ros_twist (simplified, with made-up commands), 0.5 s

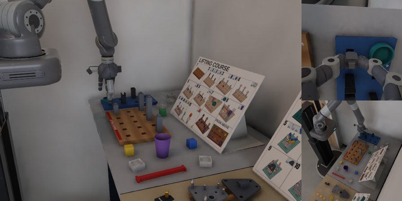R 381 351 864, 0 6 -100, 2 100 6, 15, tips 0 -21 175, 30 113 166, 0 18 176, -30 112 168. Base. Camera 167 -952 1282, 30 90 -32, 95 -32 -1

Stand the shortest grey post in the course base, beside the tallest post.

twist: {linear: {x: 0.001, y: -0.117, z: 0.120}, angular: {x: 0.00, y: 0.00, z: 0.00}}
gripper: {position: 0.000}
thumb: {thumb_x: 0.000, thumb_y: 0.000, thumb_z: 0.000}
index: {index_x: 0.000, index_y: -0.024, index_z: 0.014}
middle: {middle_x: 0.000, middle_y: -0.002, middle_z: -0.001}
ring: {ring_x: 0.000, ring_y: -0.014, ring_z: 0.007}
cmd_vel: {linear: {x: 0.000, y: 0.000}, angular: {z: 0.000}}
